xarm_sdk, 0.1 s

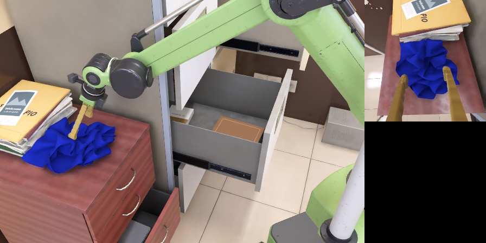R 610 746 343, 28 35 -89, 79 -62 0, 96. Camera -339 740 1112, 71 -26 -66, -37 -93 -3
arm.set_servo_cartesian([610.4, 746.2, 342.7, 179.9, -26.7, 52.0])
arm.set_gripper_position(850)

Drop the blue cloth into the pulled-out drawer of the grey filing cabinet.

arm.set_servo_cartesian([610.8, 747.0, 340.7, 179.9, -26.7, 52.0])
